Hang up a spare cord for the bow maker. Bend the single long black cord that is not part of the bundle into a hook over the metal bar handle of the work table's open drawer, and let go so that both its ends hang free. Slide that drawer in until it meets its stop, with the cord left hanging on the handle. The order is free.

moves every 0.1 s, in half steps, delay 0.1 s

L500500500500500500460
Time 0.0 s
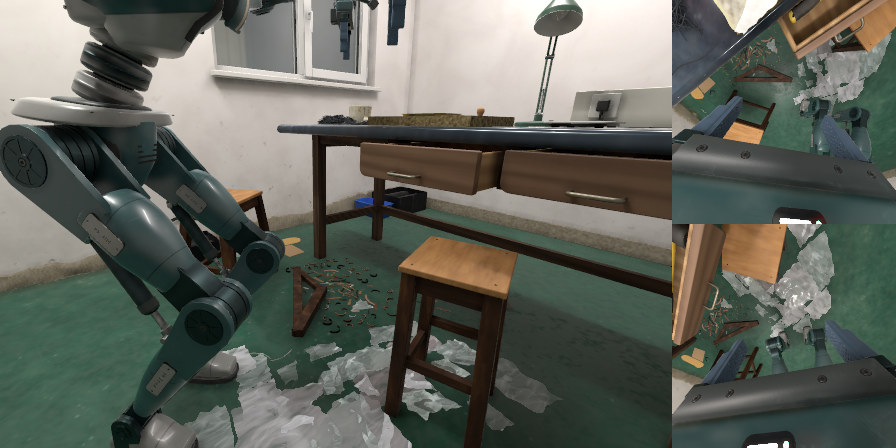C518 R526464412500600500490500400110e489423348 L507452524499600500490500400110e438405551

L504512516500506500460
L511532540500516500460
L519552562500526500460
L523562574500532500460
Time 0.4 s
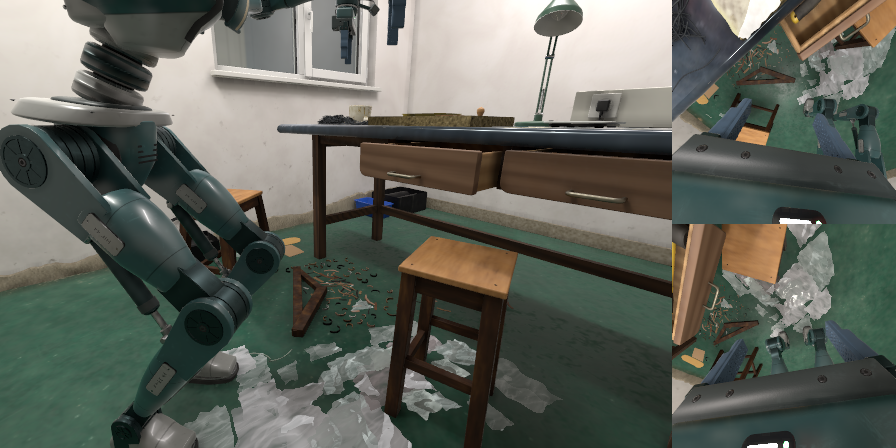C518 R526464412500600500490500400110e489423348 L509457530499600500482500402082e438408552

L523566580502534502460
L523566582502534502460
L523566584502534500466
L525566584502534500500
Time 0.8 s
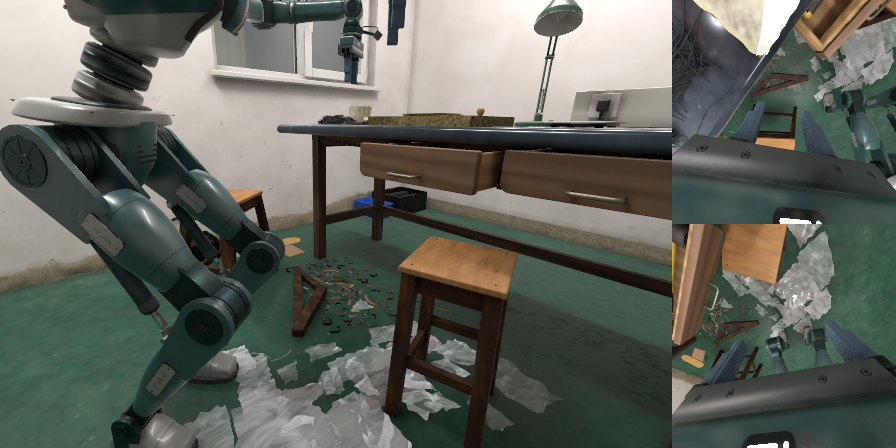C518 R526464412500600500490500400110e489423348 L514471547498600500458499409046e439415553

L525566582502534500500
L525568578500530500500
L523570568500522498500
L519572554502512498500
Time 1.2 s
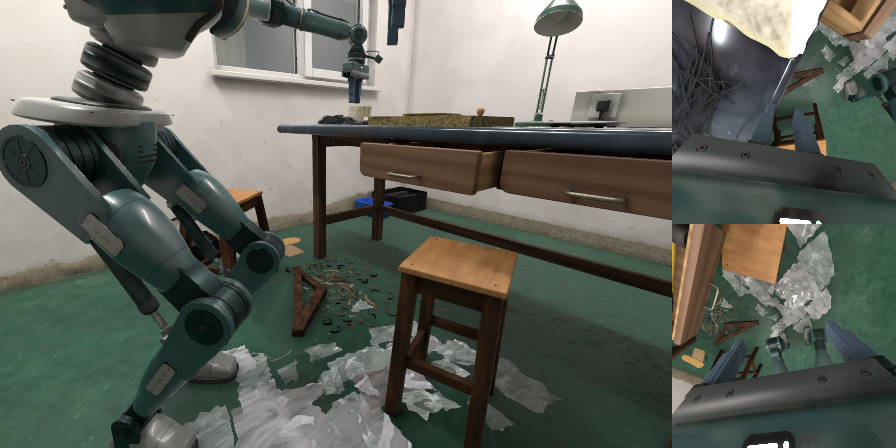C518 R526464412500600500490500400110e489423348 L519486565498600500438499422026e447413551

L515562538
L512548526
L508528514
hold
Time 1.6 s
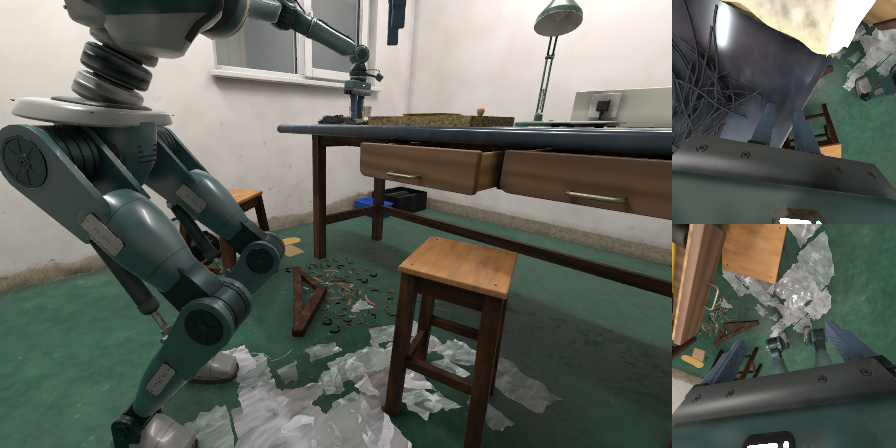C518 R526464412500600500490500400110e489423348 L521499573498600501435500424026e456416548

L502500500
hold
hold
L502502498
L504504496
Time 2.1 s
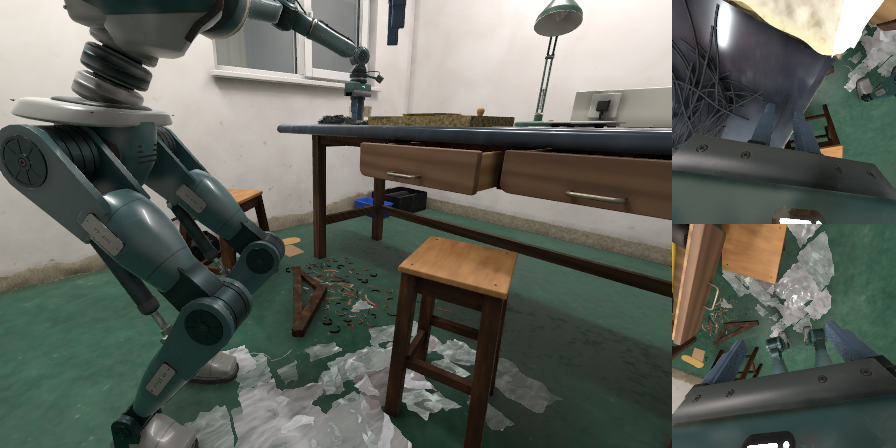C518 R526464412500600500490500400110e489423348 L522499573499600501435500424026e457416548

L504508496
L504508494
L504508494
L504508496
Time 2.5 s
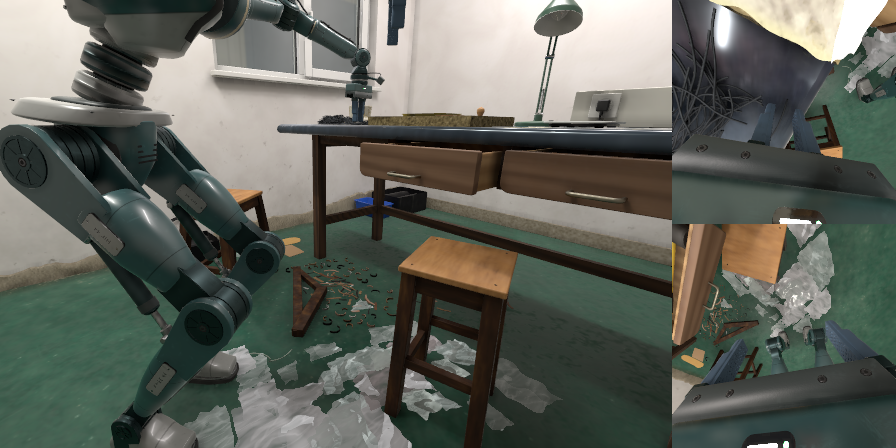C518 R526464412500600500490500400110e489423348 L523501572499600501435500424026e458416547

L502508498
L500506500
L500506500
L500508500
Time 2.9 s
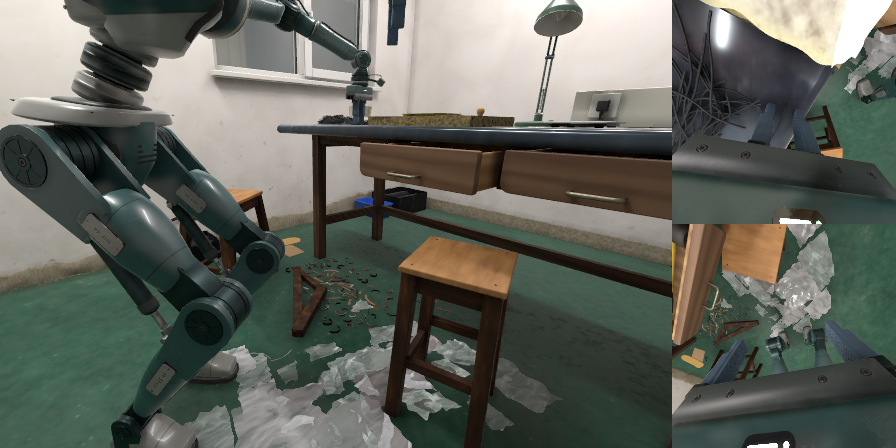C518 R526464412500600500490500400110e489423348 L523502571499600501435500424026e459417547

L500510500
L500510500
L500508500
L500500500
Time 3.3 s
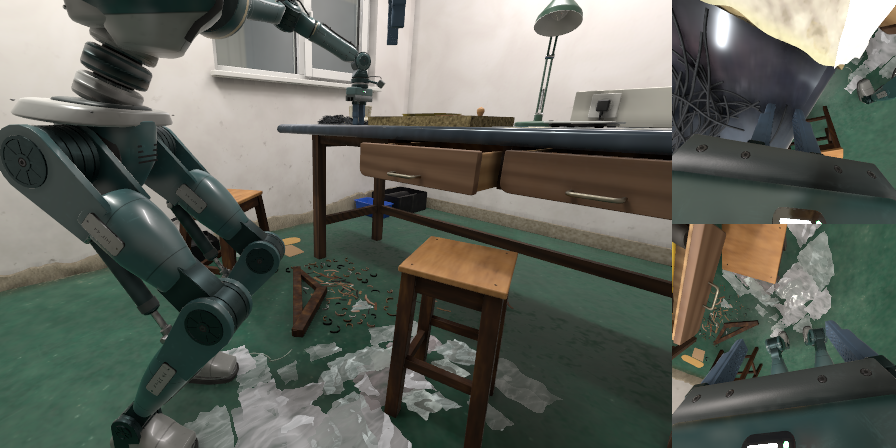C518 R526464412500600500490500400110e489423348 L523504571499600501435500424026e460417547

hold
hold
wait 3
L500500500500500500490
hold
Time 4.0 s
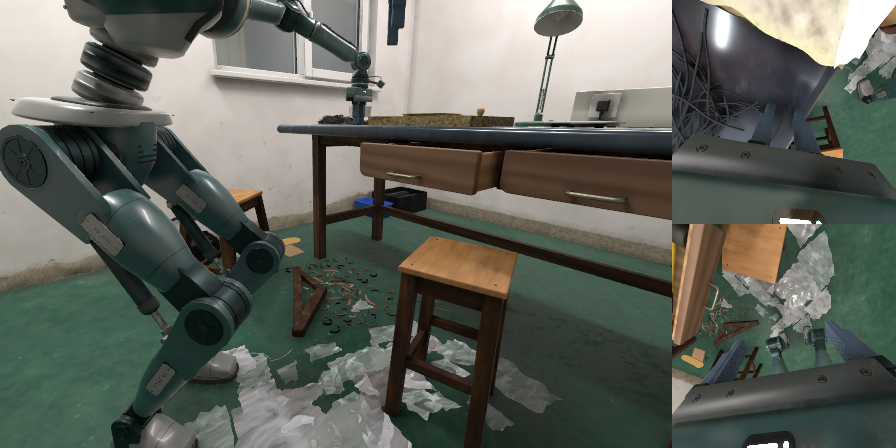C518 R526464412500600500490500400110e489423348 L523504571499600501435500424026e459417547

L500502500
hold
L500502500500500500484
hold
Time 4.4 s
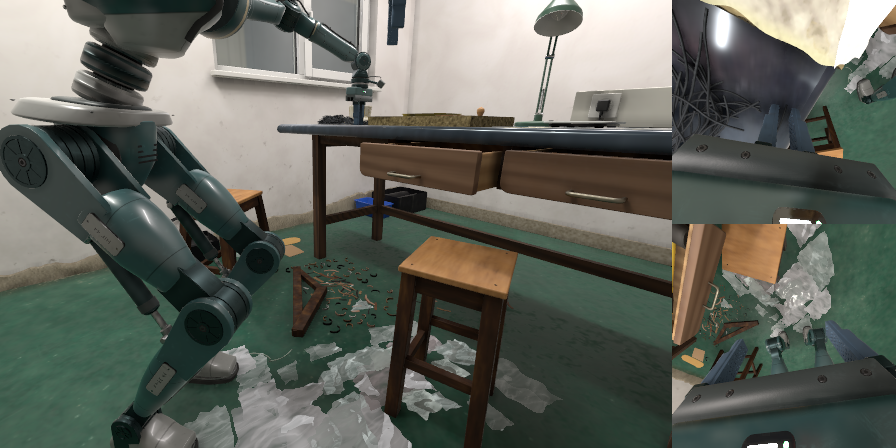C518 R526464412500600500490500400110e489423348 L523504571499600501435500424016e459417547

hold
hold
hold
hold
L500496502
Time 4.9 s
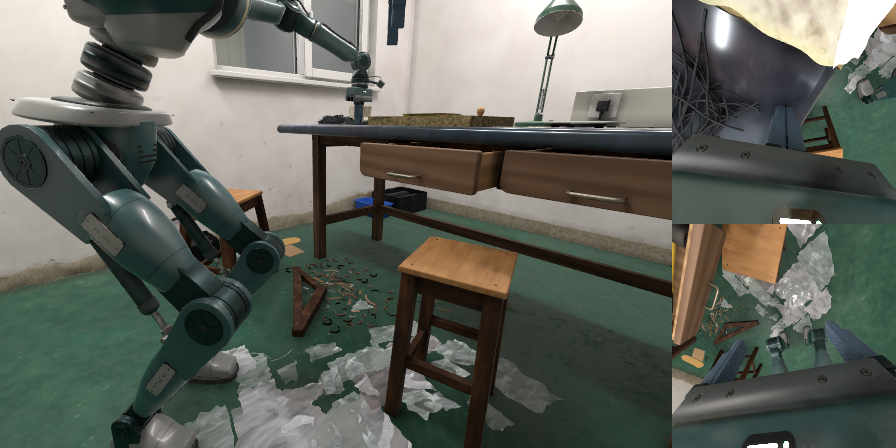C518 R526464412500600500490500400110e489423348 L523504571499600501435500424000e459417547

L500488502
L500476500
L500462500
L500450498
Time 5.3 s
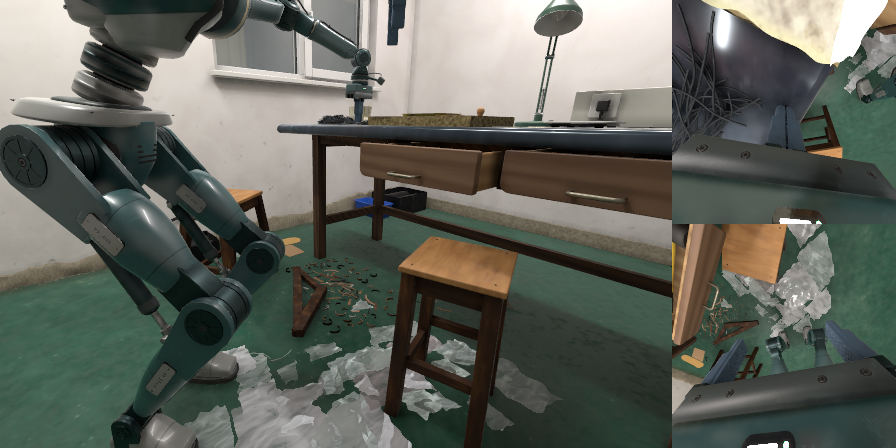C518 R526464412499600500490500400110e489423348 L523500571499600501435500424000e458416547

L500446498
L500450500
L500460500
L500474500
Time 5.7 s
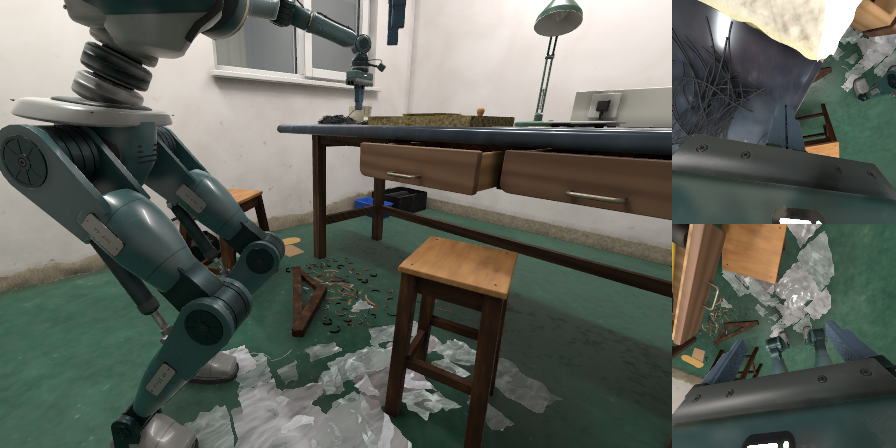C518 R526464412499600500490500400110e489423348 L523489571499600501435500424000e455413548

hold
L500498500
L500500500
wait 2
L490478488500502498500
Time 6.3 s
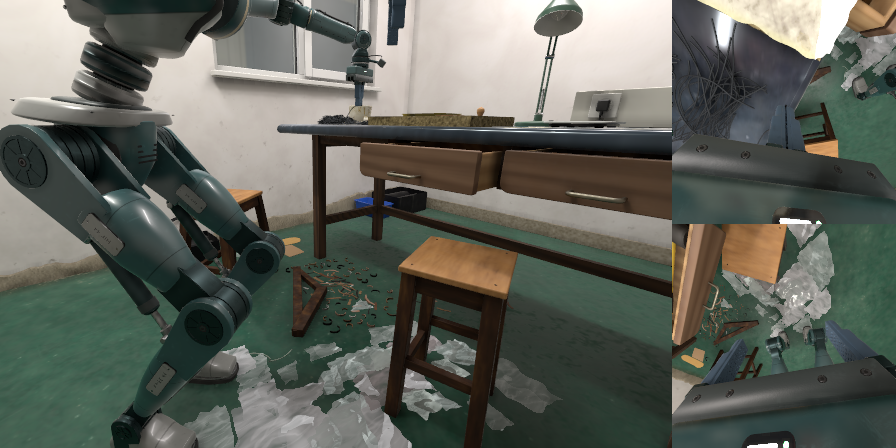C518 R526464412500600500490500400110e489423348 L523486571499600501435500424000e454412548

L480452476500504494500
L473432466500504492500e430534529
L469424459500504492500e436572529
L467422449500506492500e452590519
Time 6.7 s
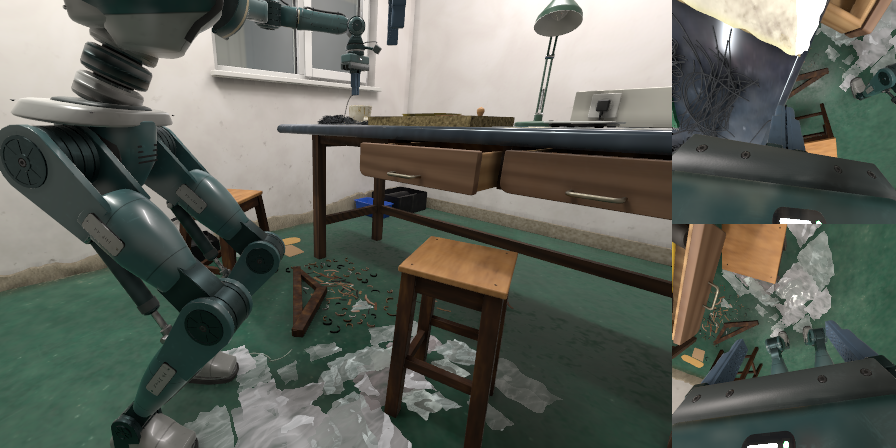C518 R526464412499600500490500400110e489423348 L519475566504600502433504426000e444415552

L469426441500506490500
L475442428502506490500
L481460416502506490500
L492480406502506488500
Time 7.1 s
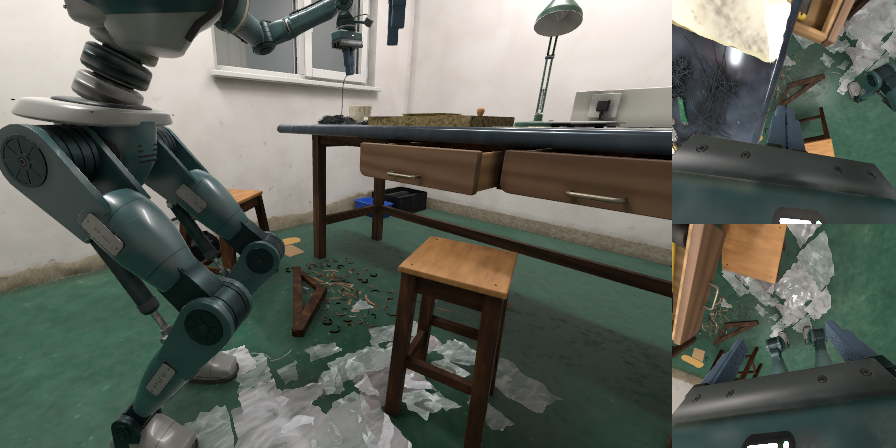C518 R526464412499600500490500400110e489423348 L513460551512599503430511429000e437433555

L500496400500506488500
L504508398500506490500
L508512398500508490500
L516512398502508490500
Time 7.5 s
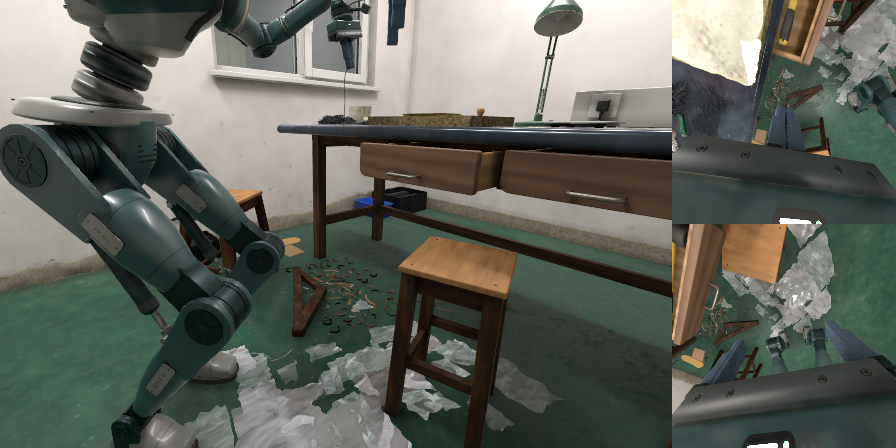C518 R526464412499600500490500400110e489423348 L513459530521598504428518433000e437435555

L522512398500506490500
L530512400500504490500e530382483
L538512405500504490500e551384465
L548514405498506492500e567392449
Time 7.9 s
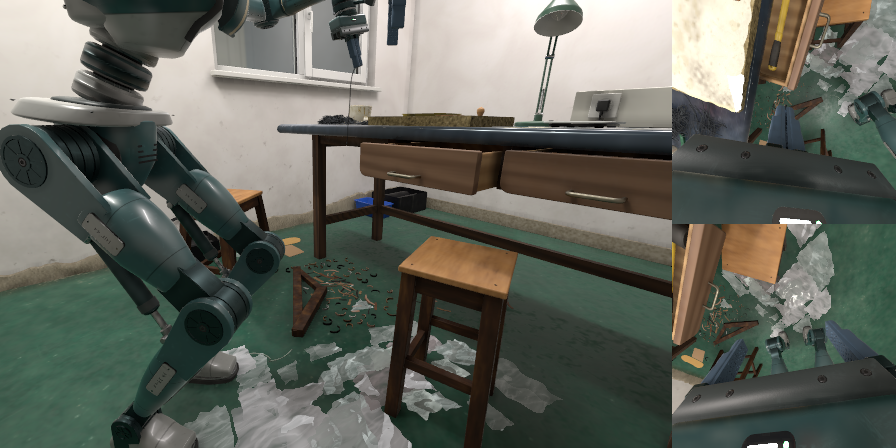C518 R526464412500600500490500400110e489423348 L518462508529596505427525436000e441414553

L556512409498506492500e577410437
L563510415498504494500e583434431
L569510419498504496500
L573510425498504496500
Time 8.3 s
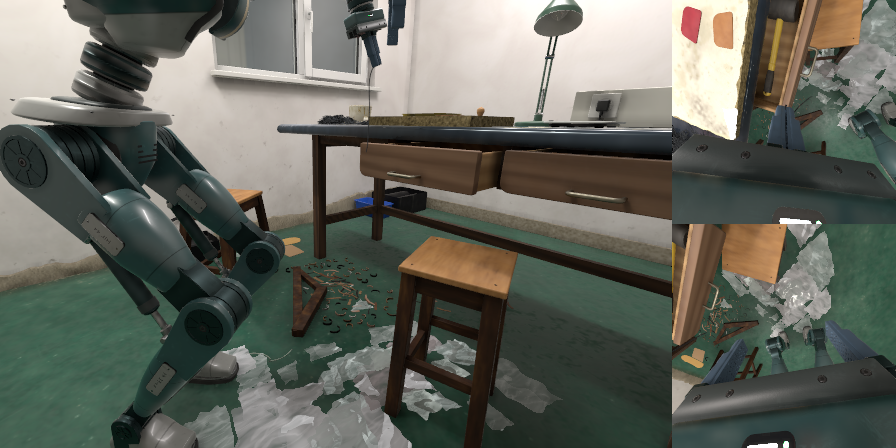C518 R526464412500600500490500400110e489423348 L530465490533594504427528438000e457394540

L571510431
L563510441498502496500
L553510449
L545506457500502498500
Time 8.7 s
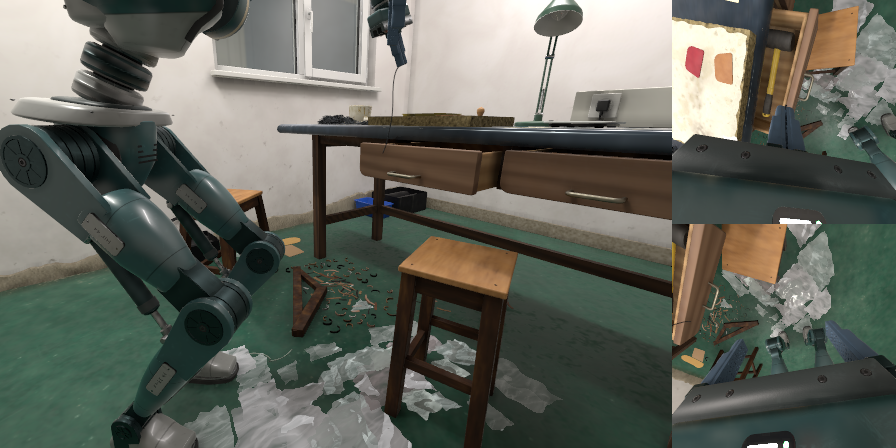C518 R526464412500600500490500400110e489423348 L544467477535593503427530439000e472389525

L537506465e534514471
L526504476e524520486
L516504486498500498500e514516494
L508500490e508508498
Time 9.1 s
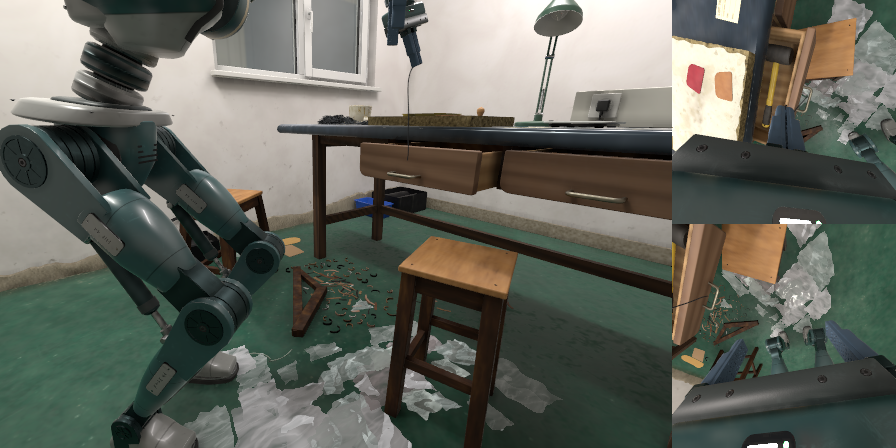C518 R526464412500600500490500400110e489423348 L551468470536593503426530440000e480391518

hold
hold
L500502502
hold
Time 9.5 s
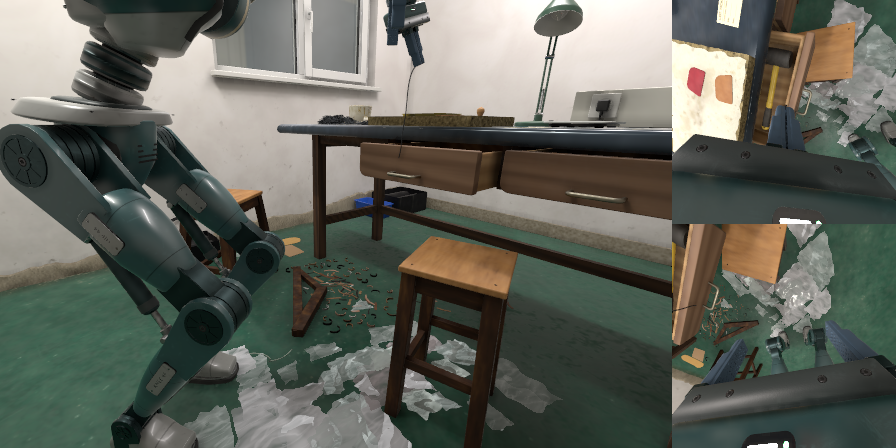C518 R526464412500600500490500400110e489423348 L552468469537593503426531440000e481392518

hold
hold
hold
hold
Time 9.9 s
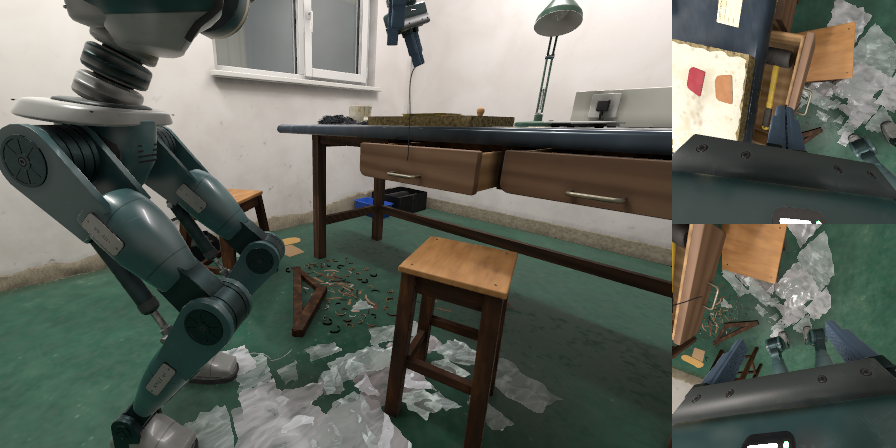C518 R526464412500600500490500400110e489423348 L552468469537593503426531440000e481392518

hold
hold
hold
hold
